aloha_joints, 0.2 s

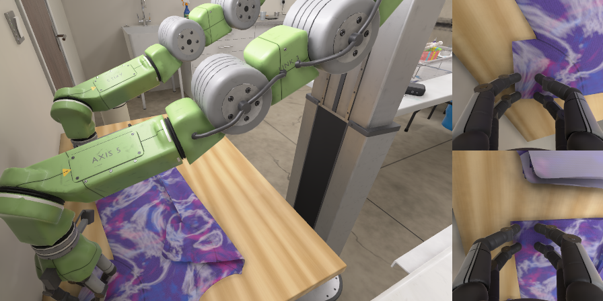R joints -13 42 14 17 155 86 -27, 624 -77 22, 0 0 -100, -97 -24 0, 22, tips 18 -19 147, 18 19 147, -18 19 147, -18 -19 146. L joints 3 40 13 24 27 -91 4, 633 223 23, 0 0 -100, -94 35 0, 21, tips 18 19 147, 18 -18 147, -18 -19 147, -18 18 147. Torso joints 802. Base. Camera 465 533 518, -28 -78 -57, -94 33 1
[0.044, 0.691, 0.224, 0.414, 0.465, -1.580, 0.063, 0.17, 0.018, 0.019, 0.147, 0.018, -0.018, 0.147, -0.018, -0.019, 0.147, -0.018, 0.018, 0.147, -0.219, 0.739, 0.239, 0.295, 2.703, 1.509, -0.466, 0.17, 0.018, -0.019, 0.147, 0.018, 0.019, 0.147, -0.018, 0.019, 0.147, -0.018, -0.019, 0.146, 0.802, 0.000, 0.000, 0.000]

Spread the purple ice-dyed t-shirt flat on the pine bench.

[0.044, 0.708, 0.201, 0.405, 0.457, -1.560, 0.055, 0.17, 0.018, 0.020, 0.147, 0.018, -0.019, 0.147, -0.018, -0.019, 0.147, -0.018, 0.019, 0.147, -0.218, 0.747, 0.223, 0.294, 2.708, 1.497, -0.462, 0.17, 0.018, -0.019, 0.147, 0.018, 0.019, 0.146, -0.018, 0.019, 0.147, -0.018, -0.019, 0.146, 0.802, 0.000, 0.000, 0.000]
